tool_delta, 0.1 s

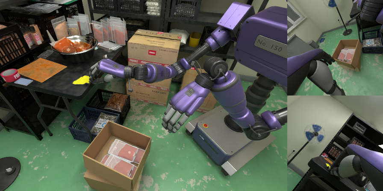R -322 632 825, -74 67 11, -66 -75 10, 0, tips 25 74 218, 36 91 220, 7 92 221, -22 88 213, -48 92 191. L 230 676 565, 10 99 6, 86 -12 50, 168, tips 26 19 216, 37 -182 218, 7 -183 219, -22 -184 213, -49 -181 180. Camera 1402, 2 68 74, 100 -3 0

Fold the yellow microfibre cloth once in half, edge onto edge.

R500506500505499500500t503526491i499487495m501490496r500501500l500500500
